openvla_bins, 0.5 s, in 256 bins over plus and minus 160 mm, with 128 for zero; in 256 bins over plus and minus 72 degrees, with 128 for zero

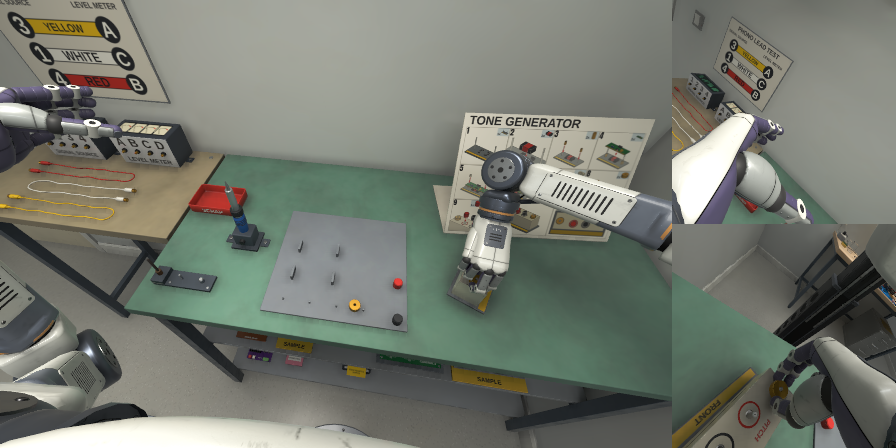R 294 112 585, 0 65 76, -27 73 -62, 17, tips 14 31 124, 24 62 125, 6 64 125, -10 40 62, -21 39 56. L -335 -156 393, 67 -29 68, 69 59 -42, 96, tips 15 12 123, 21 -106 124, 4 -106 125, -13 -107 122, -28 -104 102. Base. Camera 1446, 0 -65 -76

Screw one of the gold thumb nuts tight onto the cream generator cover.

128 128 128 128 188 199 2 129 136 125 127 125 127 127 124 127 128 128 126 127 129 126 128 128 128 128 128 128 255 128 128 128 128 128 128 128 128 128 128 128 128 128 128 128 128 128 128
